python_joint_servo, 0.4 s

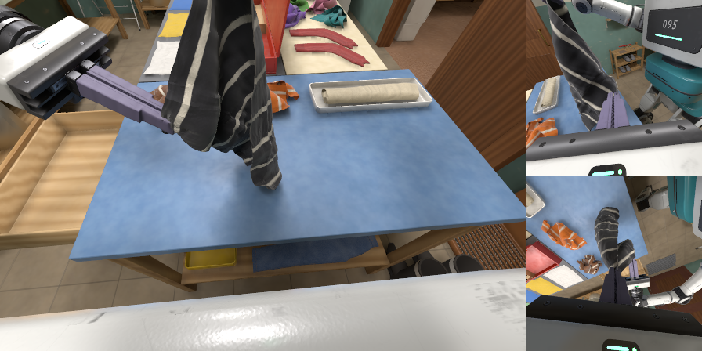R joints 112 19 -54 81 107 -107 -157, 426 -10 1224, 15 43 -89, -81 57 14, 2. L joints 87 60 -80 101 150 -74 -73, 384 103 1044, -29 -85 -44, -94 33 -1, 3. Torso joints 295. Base. Head -5 56. Camera 141 -6 1252, 56 -5 -83, -9 -100 0
right.servo_j([1.960, 0.323, -0.947, 1.408, 1.872, -1.861, -2.738])
right.gripper.move(0.002)
left.servo_j([1.526, 1.054, -1.391, 1.766, 2.622, -1.298, -1.276])
left.gripper.move(0.003)
torso.move(0.295)
base.move(0.000, 0.000, 0.000)
head.move(-0.087, 0.977)

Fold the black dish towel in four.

right.servo_j([1.952, 0.360, -0.922, 1.475, 1.898, -1.872, -2.720])
right.gripper.move(0.001)
left.servo_j([1.655, 1.149, -1.379, 1.864, 2.569, -1.293, -1.140])
left.gripper.move(0.005)
torso.move(0.294)
